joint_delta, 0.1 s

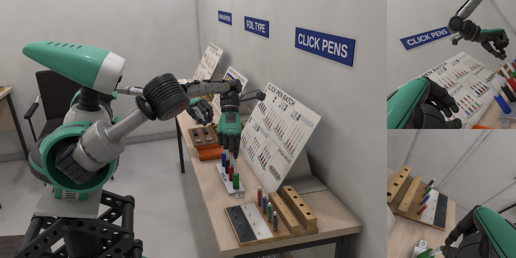R joints 140 8 -126 76 116 -112 154, 541 -122 942, -3 -5 -100, -27 -96 5, 0, tips 15 39 124, 16 54 126, 6 45 65, -10 42 58, -22 41 52. L joints 101 96 -93 130 152 -13 -63, 503 195 939, 44 -52 -74, -56 48 -67, 8, tips 15 -35 125, 21 -58 125, 4 -59 126, -12 -59 122, -28 -61 110. Torso joints 142. Base. Camera 301 -1034 1446, 11 91 -40, 98 -16 -8

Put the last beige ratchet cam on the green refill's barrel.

R498499501500499503501500t501506497i502494498r500500500l500500500 L501500499500501500499500t500500500i500501501m500500500r500500500l500500500 B500500500
